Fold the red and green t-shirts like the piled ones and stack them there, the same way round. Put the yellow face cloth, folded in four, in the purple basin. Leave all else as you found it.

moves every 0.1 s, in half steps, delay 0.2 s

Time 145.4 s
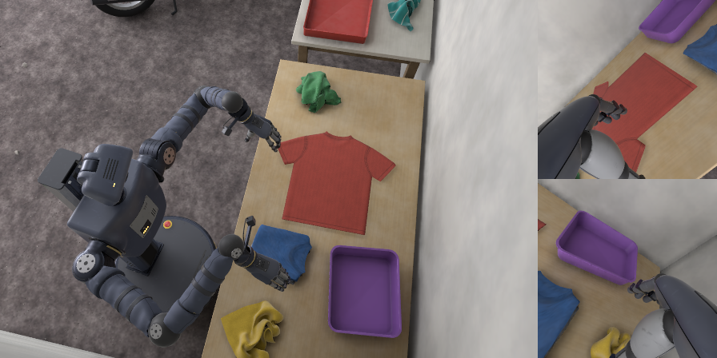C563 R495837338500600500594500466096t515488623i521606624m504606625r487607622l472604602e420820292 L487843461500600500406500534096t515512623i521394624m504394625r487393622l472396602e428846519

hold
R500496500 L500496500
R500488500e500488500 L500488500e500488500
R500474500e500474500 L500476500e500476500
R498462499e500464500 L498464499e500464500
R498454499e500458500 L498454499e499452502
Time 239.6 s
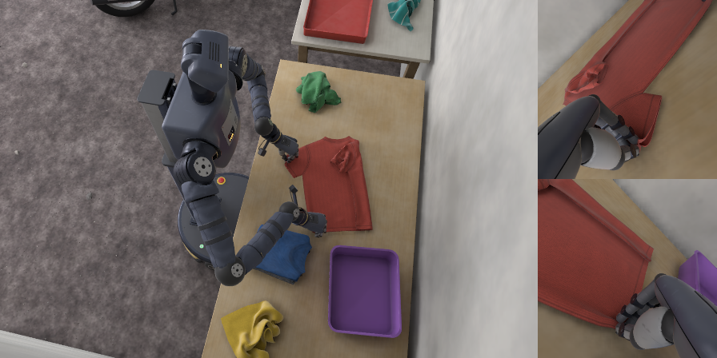C563 R538896398501600500600499501000t515539625i521551626m504551625r488553621l472549609e464826336 L513896474500600500403500525000t515462625i521450626m504451625r488451622l472451610e478859560

Rt501515494i499494497m501497498 Lt505463480i497521490m501509495
Rt503528487i498486494m501493496
Rt505537480i498480491m501491495
Rt506533481 L500506500i497519491
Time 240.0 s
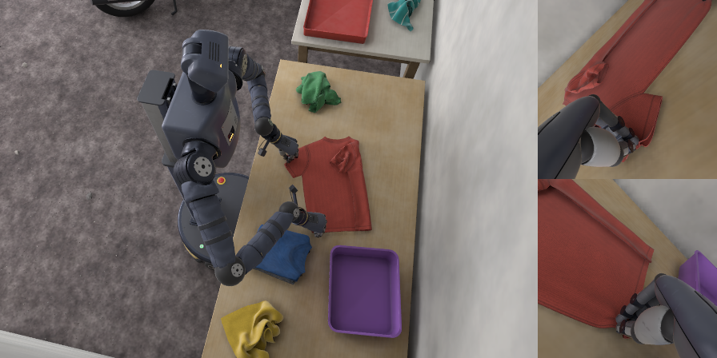C563 R538896398500600500600500501000t514541625i521550625m504548625r488548622l472549609e465826336 L513896474500600500403500525000t513454623i521451625m505451624r488454622l472451610e478859560

Rt506531483 Lt505469483
hold
Rm503491496
R499504497 L500502500
R499502497i497482491 L502494501
R501498498 L502484501
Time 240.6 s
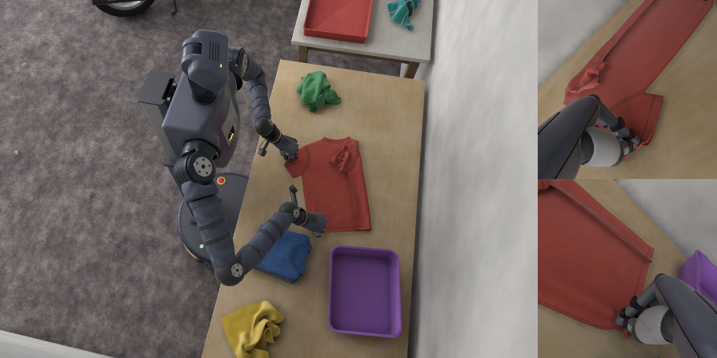C563 R538896398500600500600500501000t513550622i521547625m502547624r488547621l472549609e464826336 L513896474500600500403500525000t514454623i522451625m506451625r488454622l472451610e478859560

R501492498 L504470500500498500500
R501486498t506529484 L507460500
R503482499 L512454500500498500500
R505482499 L516452500500496500500
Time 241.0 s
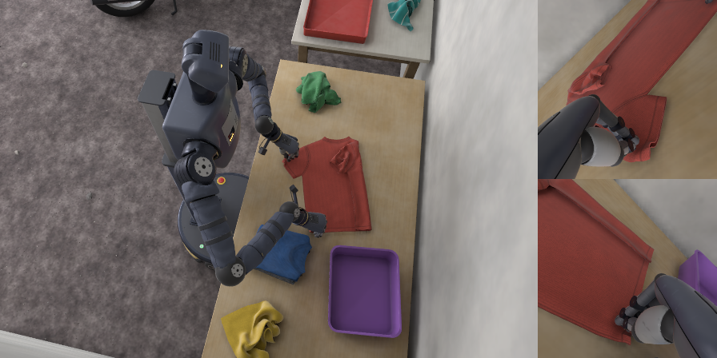C563 R538895398500600500600500501000t513550622i522547625m502547625r488547621l472549609e465826336 L514893474500600500403500524000t514454623i521451625m506450625r488454622l472451610e479859560

R507482500 L519452499500496500500t502491497i499505498m498502499r500496500l501496500
R507484500 L524452498500494500500e534500478
R509484501t502493502i499503501m502503500r500504500l500504500 L531454499t502489496i499507497m498503499e537498477
R512484500 L534456501500494500500t502491496i499506497m499502499e535500476
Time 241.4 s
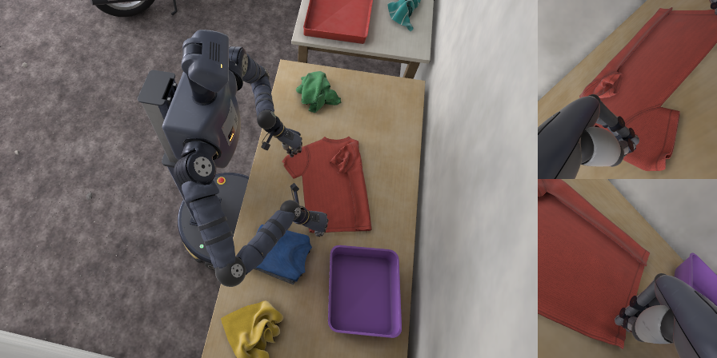C563 R539892398500600500600500501000t513550622i522547625m502547625r488547621l472549609e465824335 L517882474500600500402500522000t514454623i522450626m506450625r488453622l472450610e483860556

R513486501t501493501i500503501m501503500 L537464501500494500500t501496497i500504498m500501499
R513490501t501497500i500499500m500501500 L539470500500494500500t501500499i500502499m500500499
R515492502t500496500i501499500m499501501 L543474502502494501500t501501499m500499500
R518490501t500497500 L547476502500494500500i499501500
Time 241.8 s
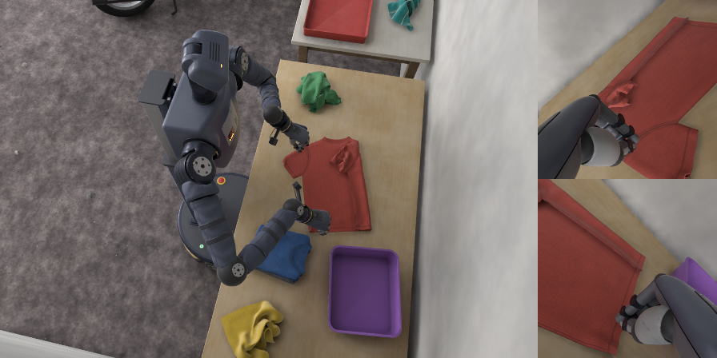C563 R541888398500600500600500501000t513548623i522551626m504549625r488550621l472552609e467823335 L523874474500600500402500518000t514454623i522449626m503450625r488450622l473447610e490860551

R521490501 L550478502500494500500m500500501
R521492501t500497500m500502501 L553482501500494500500
R521494501i500501500 L553486501500494500500
R521496501t499498500m499503501 L553488501500494500500
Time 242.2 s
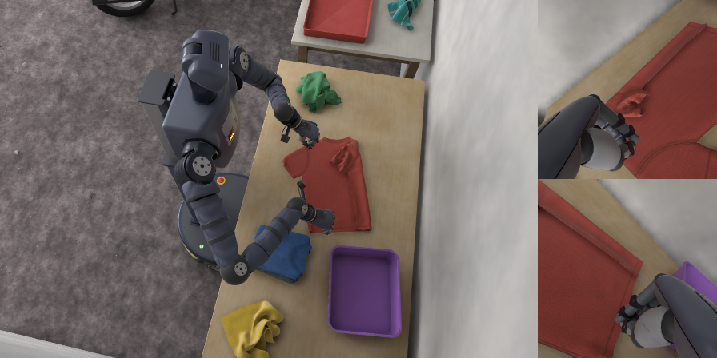C563 R544886398500600500600500501000t513547622i523550626m503549625r488551621l472553609e469823336 L533868474499600500401499514000t514456623i522448626m504449625r488450622l473447610e497859547

R520496502i501501500 L553492501501494498500
R520498502t499499500i501502501 L553498501501494498500
R520502502499500502500i501503501 L552506503500494500500e518488497
R521504501500500504500t499498500i501503501 L554510504499492502500i500501500
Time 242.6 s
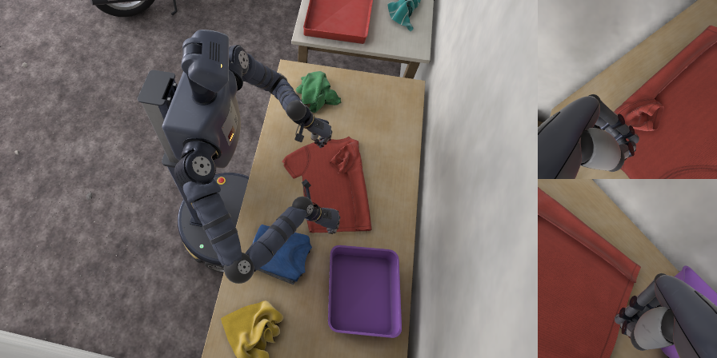C563 R550885398500600500600500501000t513546621i523548625m503549625r488551621l472553609e472823338 L546865474499600501400499509000t514457623i522449626m503449626r488450622l473447610e502857544

R522506502500500504500 L556516503500492504500
R521508501500500504500t499498500 L555520502500494504500m500501499
R520508502500500504500 L550522502500494504500
R518508501500500504500 L546524501500494504500
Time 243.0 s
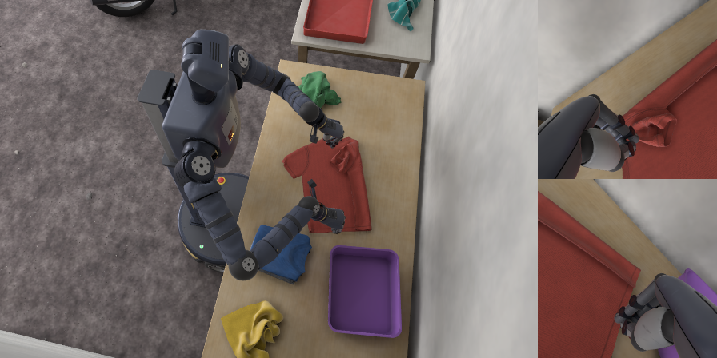C563 R554886398497600500600503501000t513546621i524549625m502550626r488551621l472553609e475823340 L558867475497600501400497503000t514457623i522448626m503449626r488450622l473447610e506855542

R516510500499500506500 L543526502500496504500
R516510500499500506500e519496511 L539528500500498504500
R514512499500500504500e517496510 L535532500500500504500
R513512501500500504500 L532538500500500504500
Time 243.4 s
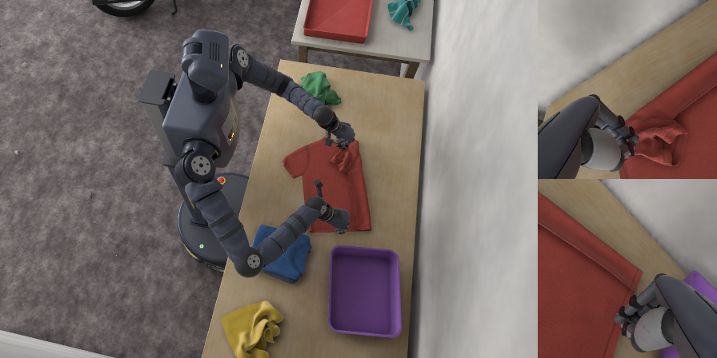C563 R558888398493600500600507501000t512545621i524550626m502551626r488551621l472553609e479823342 L568873475493600500400493500000t514457623i522449626m503450625r488450622l473447610e509854539

R511516502501500505500t499500500i500501500 L530544501500500504500
R512514500501500505500 L525546501500500504500
R507514500500500504500t499500501m501499500 L521544501500500504500
R507512500498500503500 L516538500m501501500
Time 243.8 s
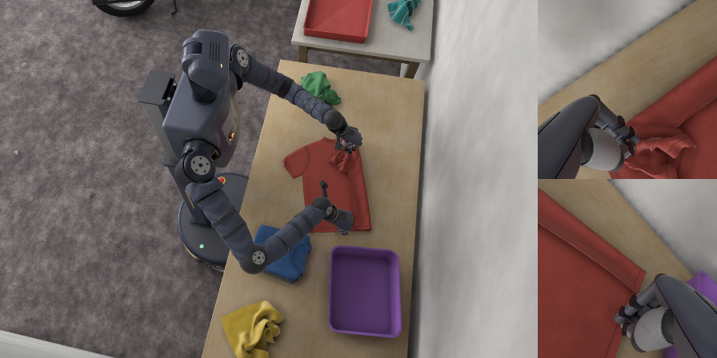C563 R561891399489599500599511501000t512545621i524550626m502551626r488551621l472553609e483823345 L575881475489599500401489499000t514457623i522449626m503450625r488450622l473447610e510854537

R504510500i500502501 L512528500499500502500
R502506501m500499499 L506518501
R500504500502500501500 L502508501
hold
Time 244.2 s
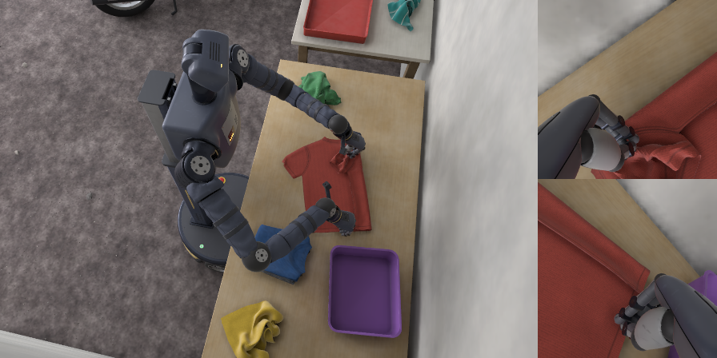C563 R562893398486599500599514501000t512545622i523548625m503551626r488551621l472553609e485824347 L579889475486599500401486500000t514457623i522449626m504450625r488450622l473447610e510855535

hold
R496492500499500497500 L495488501501500498500
R491482499t499496501i500503501m500502500r500503501l500503501 L490474501500500496500t500502500i501498500m500497500r500496500l499497500
R486474501500502493500t499486502i500511502m499509501r500511501l499511501 L482458503500500493500t500511501i501495499m500492500r500493500l499492500
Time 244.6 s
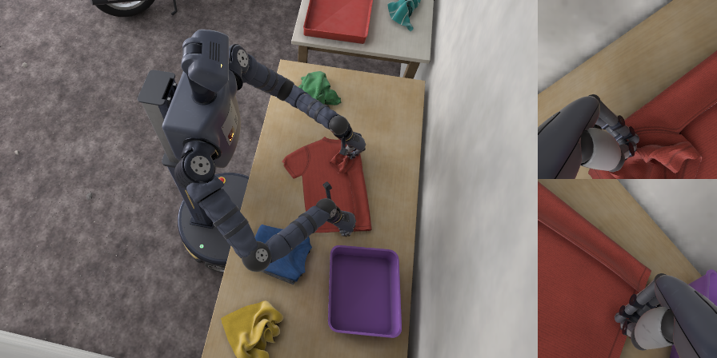C563 R562894399486599500599514501000t512546622i523551626m502552626r488551621l472553609e485824347 L579890475486599500401486500000t514457623i522449626m504450625r488450622l473447610e510855535

R483470502499500490500t499478502i501519502m500516501r500515500l500514500 L473450503500500493500t500519501i501481501m500483500r500481501l499485500e498496520
R479476499499500490500t500481501i501516500m500512500l501515499 L463460504501500491500t500518501r500485500l500484500e492500521
R478484501501500491500t501489500i499513499m501510500 L454476503501498491500t500511500i499486500m500489500e481506521
R475494499501500494500t502496500i498508498m501505499r500505500 L445492503500496493500r500496499
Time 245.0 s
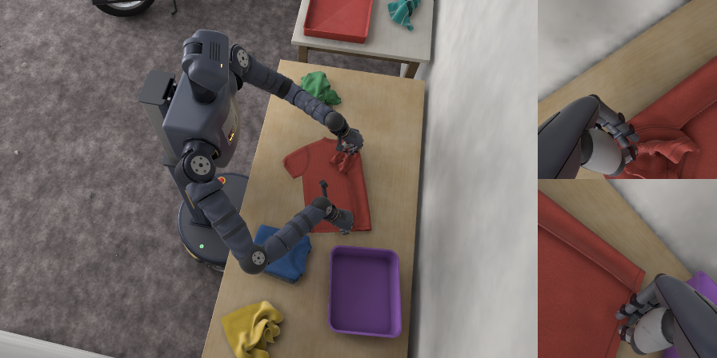C563 R560890399490599500599510501004t511538623i523556627m502557627r488557622l472559610e482823344 L577884475490599500401490500002t514463623i523447626m504445625r488445622l472442610e509854538

R475498499501500494500i498503498m501503499r500504500l500502500 L438500503501496494500t501500500
R475500499500500493500t502500500i499500499 L430504501501496494500
R476500502499500495500 L426504500500494496500t501499501i499501500
R475500499500500496500 L423506501500492496500
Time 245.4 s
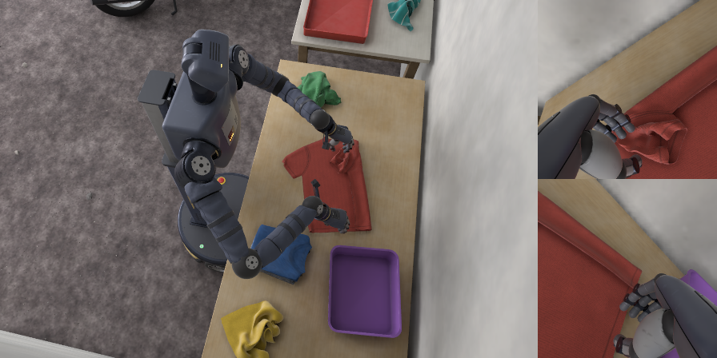C563 R555887398497600500600503501032t512523624i522571627m503570626r488569622l473571609e477823341 L564879476497600500400497497031t514477624i522430626m504431625r488430622l472428610e503857542

R474500501500500496500t501501501 L421506500500492496500i499501499
R475500499500500496500m501500500 L421506500500494496500e462514510
R477500500500500496500t501501501i500499500 L424508499502494497500e464512509
R475502499500500496500 L427512501502494497500e463512508
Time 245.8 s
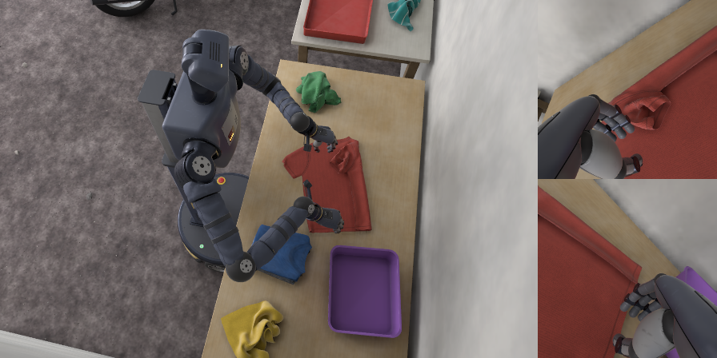C563 R550887399500600500600500501032t514523624i521570626m503570626r488570622l473572609e472824338 L550880477501600500400501493030t515476624i521431626m504431625r487430622l472428610e494861545

R475502499500500496500 L428514500501496498500e459512506
R475506499 L430520501501496498500e457510510
R475510499499500497500 L434526501499496497500
R478512501 L443528502501498498500
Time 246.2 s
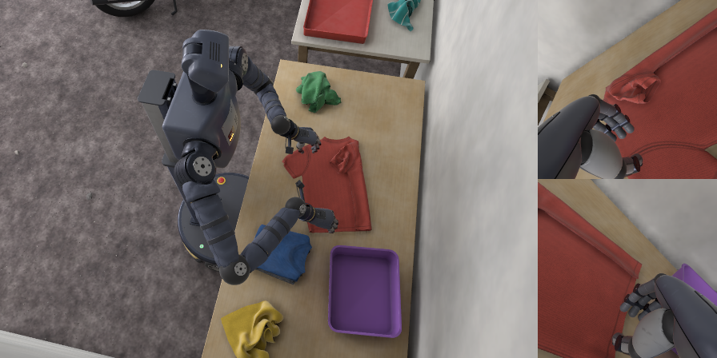C563 R545887399504600500600496500030t515524625i521569626m504570626r488570622l473572609e467824336 L534882477504600501401504488030t515476625i521431625m504431625r487430622l472428610e485863547

R481512501501500498500 L451528501501498498500
R487508499501500498500 L462522501
R489506498 L474516501
Re501496498 L487508499500500500500
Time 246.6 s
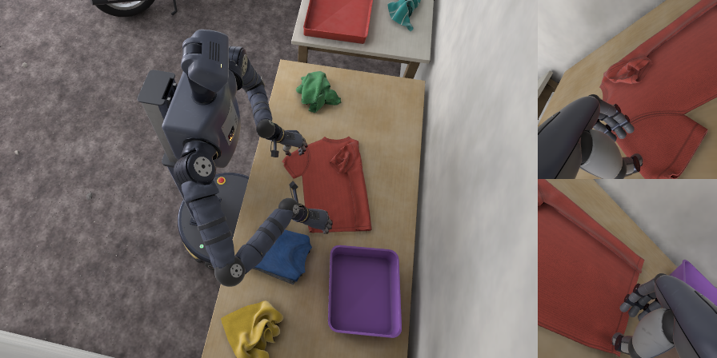C563 R540889399506600500600494501030t515524625i521569626m504570626r488570622l473572609e464825335 L519888477507600501401507486030t515476625i521431625m504431625r487430622l472428610e476865550

R499502502
hold
hold
R500502500 L500502500
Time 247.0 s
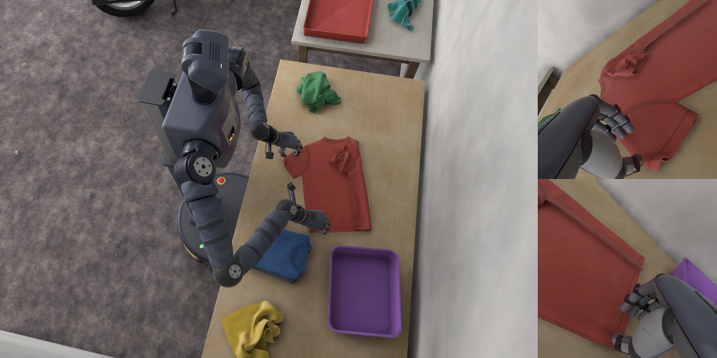C563 R539890398507600500600493501030t515524625i521569626m504570626r488570622l473572609e463825335 L515890477507600501401507485030t515476625i521431625m504431625r487430622l472428610e473865550

R500504500 L501504498
R501508498 L501508498
R503510499 L503510499499500502500
R503512499499500502500 L503512499
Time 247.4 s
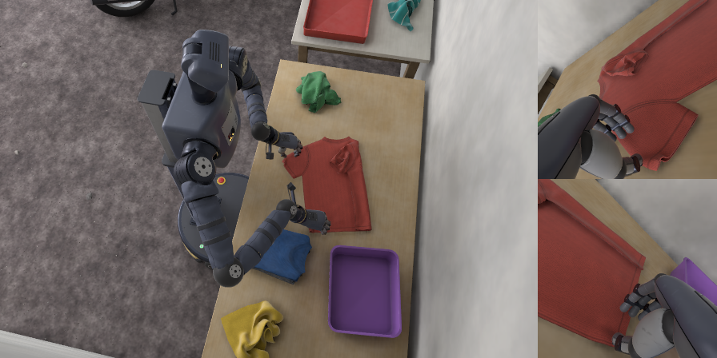C563 R539891399507600500600493501030t515524625i521569626m504570626r488570622l473572609e463825335 L516891477507600501401507485030t515476625i521431625m504431625r487430622l472428610e473865550

R502514501 L503514499501500503500
R502512501 L501514498
R501510498502500501500 L501510498499500502500
R501508498 L500508500
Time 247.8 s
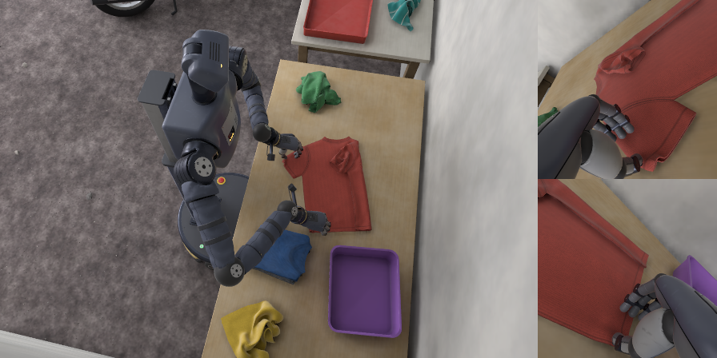C563 R539894398506600499600494501030t515524625i521569626m504570626r488570622l473572609e464826336 L516893477505600501401505485030t515476625i521431625m504431625r487430622l472428610e473865550

R501506498499500502500 L500506500
hold
hold
hold
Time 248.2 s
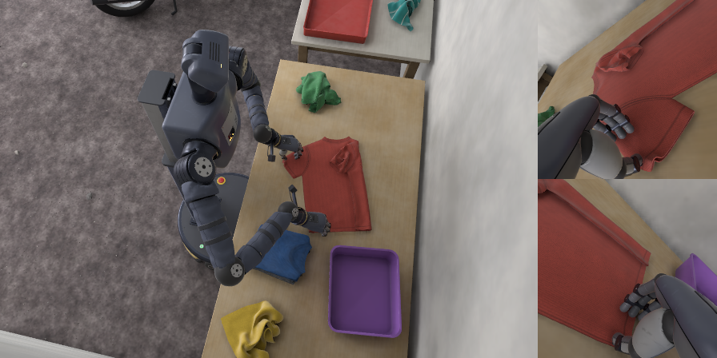C563 R539895398505600500600495501030t515524625i521569626m504570626r488570622l473572609e464827336 L516895477505600501401505485030t515476625i521431625m504431625r487430622l472428610e473865551

R500500500 L500502500
R500502500 L500504500
R500504500 L500508500
R500504500 L500510500
R500504500
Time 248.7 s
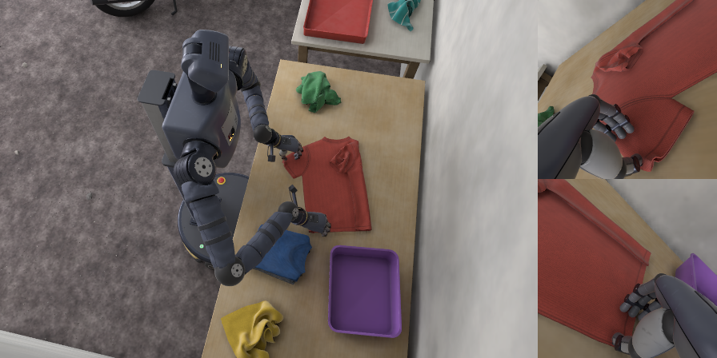C563 R539896398505600500600495501030t515524625i521569626m504570626r488570622l473572609e464827336 L516896477505600500401505485030t515476624i521431625m504431625r487430622l472428610e473865551

R502506501
hold
Lt501501500
Rt501500500 Lt502501500
R500504500 L502508501
hold
Rt502499500
hold
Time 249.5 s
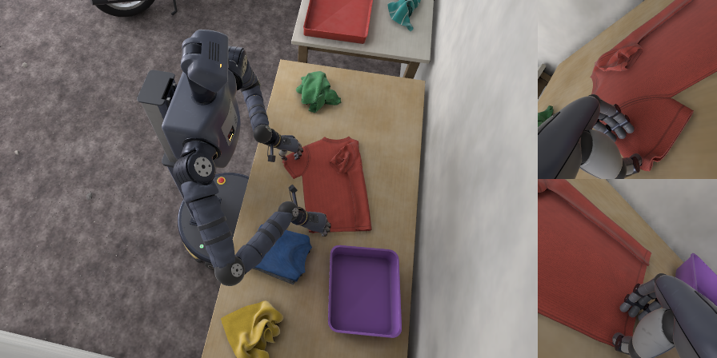C563 R539896398505600500600495501030t514525624i521569626m504570626r488570622l473572609e464827337 L516896476504600500401504485030t514476624i521431625m504431625r487430622l472428610e472865551

hold
Rt501505500i500493500m500494500r500495500l500495500 Lt501496501i500504501m500505500r500505500l500505500
R503506499 L502506501
R504506500t500505500i500493499m500494499r500495500l500495500 L503506502i500505500m500505500r500505500l500506500
Rt500505500i500493499m500494499r500495500l500495500 L506508501t501494500i500507500m500505500r500505500l501506500
R504506500i500494500m500494500r500495500l500495500 L508508502t501493500i500507500m500505500r500505500l501506500
R505506499t500504500r500495500l500495500 Li500506500m500505500r500505500l500506500
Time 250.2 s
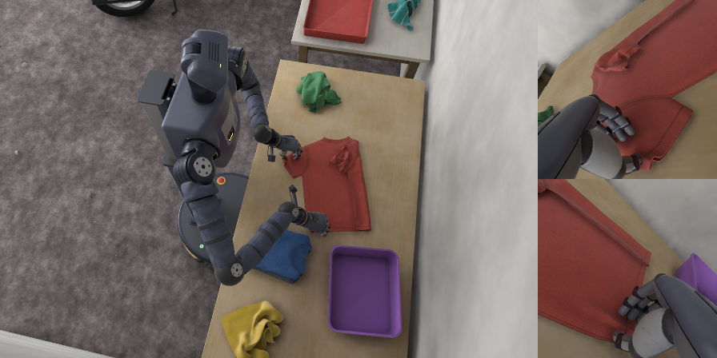C563 R539896398505600500600495501021t515528624i521563626m504564626r488565622l473567609e464827337 L516896476504600500401504485024t514474625i521435626m504436625r487435622l472433610e473865551

R505506499t500505500i500495500m500495500r500495500l500495500 L505510503t501493500i500507500m500505500r500505500l500506500
R505506499t500505500i500494500m500495500r500495500l500495500 L505510503t500493499i500507499m500505500r500505500l500506500
R505506499t500505500i500494500m500495500r500495500l500495500 L505508503t500497499i500508499m500505500r500505500l500506499
R505506499t500505500i499494499m500495500r500495500l500495500 L508508502i500507499m500505500r500505500l500506499
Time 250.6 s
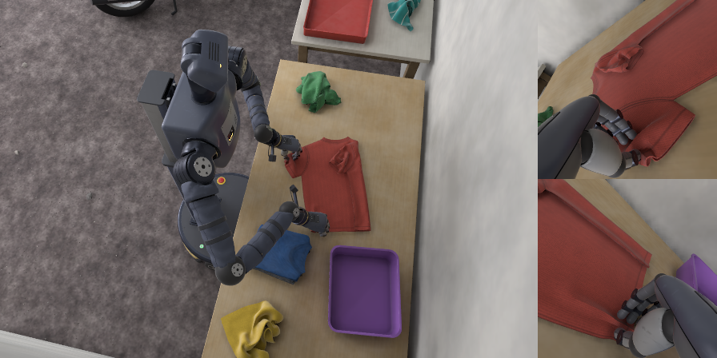C563 R540896399505600500600495501011t515532624i521556626m504558626r488559622l472561609e465827337 L517896477504600500401504485012t515469625i521442626m504442626r487441622l472441610e473865551

Rt500506500i499494498m500494500r500495500l500495500 Li500506499m500505500r500505500l500506500
R503508499t501507499m500494499r500494500l500495500 L503510502i500505499m500505500r500505500
Rt501502499i500496499m500494499r500494500l500495500 Lm500505500r500505500
Rt502517494i499492497m500496497 Lt501492498i500504498m500501499r500505500
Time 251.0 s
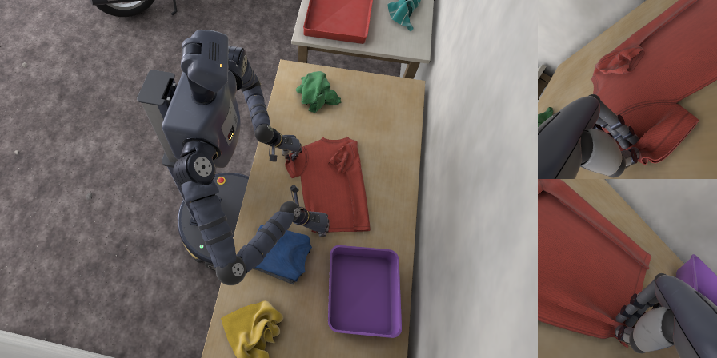C563 R541896399505600500600495501002t514535625i521551626m504553626r487553622l472555609e465827337 L518896477505600500401504485003t514467624i521450626m504448625r487447622l472448609e473865551

Rt504529488i498485494m501493496l501497500 L502508501t503479493i499510496m500504497
R501506498t505539481i498481490m501491494 Lt504467485i498516492m500507495
Lt505464483i498518491m501508496
Ri496481491
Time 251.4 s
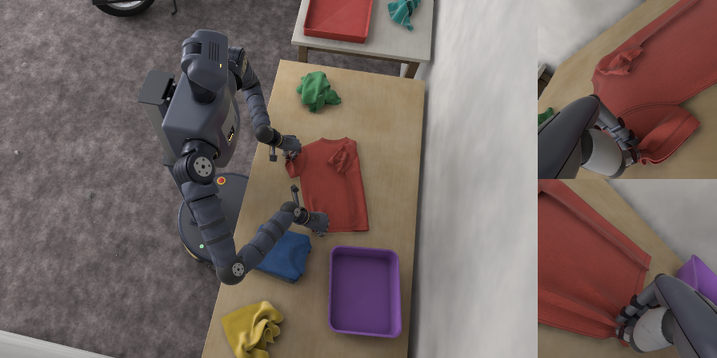C563 R541896399505600500600495501000t514537625i522549625m504550625r487547622l472550609e465827337 L518896477505600500401505485000t514467624i521453625m504451625r487453622l472451610e473865551

R501506498
Lt505466483i498520490m500507496
Li498521490
hold
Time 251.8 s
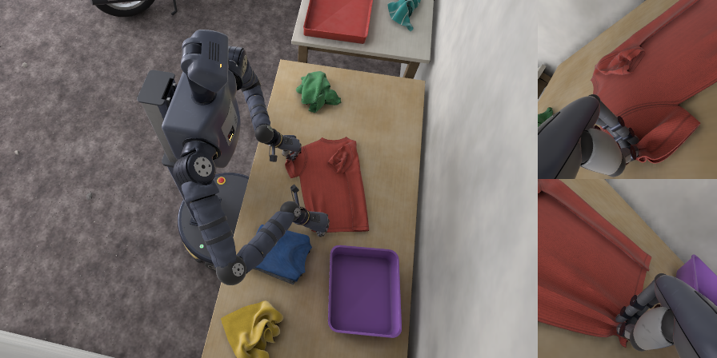C563 R541896399505600500600495501000t514539624i521549625m504550625r487547622l473549609e465828337 L518896477505600500401504485000t515464624i521451625m505452624r487453622l472451610e473865551

R501504498 L502504501m500508496
R502502497 L502502501t505465483
R504498498 L503496502502500501500
R504492498 L503488502
R504488498 L503480499
R504484498502500501500 L503476499
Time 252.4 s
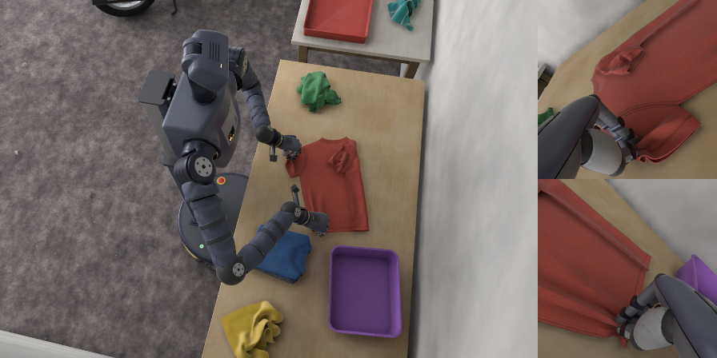C563 R541896399505600500600495501000t514539624i521549625m504550625r487547622l473549609e465827337 L518896477504600500401504485000t515464624i521451625m505453624r487453622l472451610e473865550

R504484500 L502478501
R504486500 L502482501501500503500
R504490500 L502486501
R503494499499500502500 L503490499
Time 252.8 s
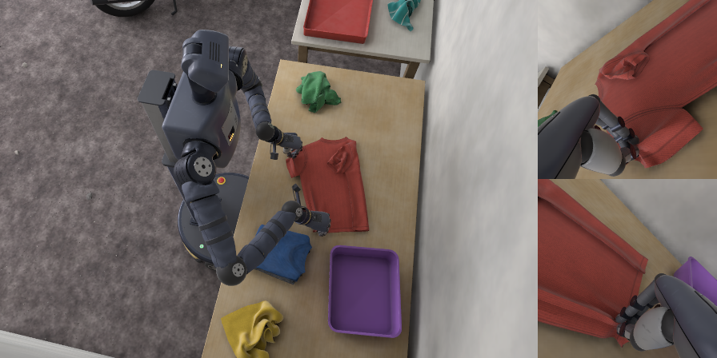C563 R542893398504600500600496501000t514539624i521549625m504550625r487547622l473549609e466826336 L519891477504600501401504486000t515464624i521451625m505452624r487453622l472451610e475865549

R500496500 L502494501
hold
hold
hold
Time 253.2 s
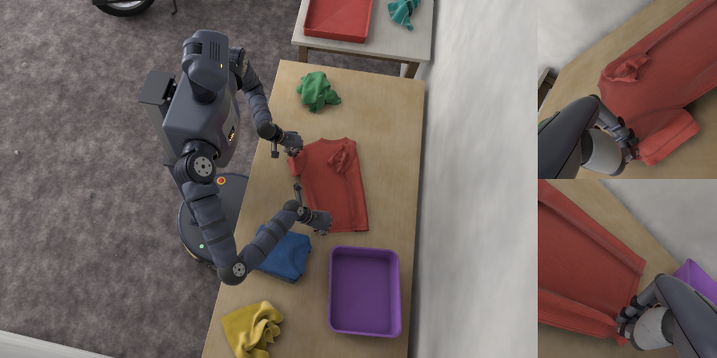C563 R543891398503600500600497501000t514539624i521549625m504550625r487547622l473548609e466825336 L519889477503600501401503485000t515464624i521451625m505452624r487454622l472451610e476866548

R502500501 L503492499
L505484499
R504498500501500503500 L512474500499502502500
R504496500 L516468500498502503500
R506494501501500503500 L523466500498502503500e531496490
